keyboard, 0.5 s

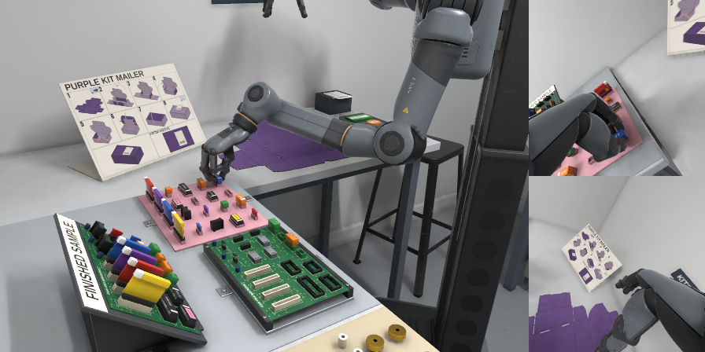R 64 103 1462, 0 100 0, -96 0 28, 96, tips 17 -13 122, 29 106 123, 6 107 125, -18 107 121. L -120 460 1039, -8 100 -2, 86 8 50, 10, tips 17 -32 123, 25 -58 124, 6 -59 124, -13 -40 66. Base. Camera 1342, 0 41 91, 100 0 0

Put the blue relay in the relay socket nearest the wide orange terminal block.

L> d5 r20 s12 x10 thumb 0 -5 -1 index -1 4 -1 middle 0 1 0 ring 0 0 -4
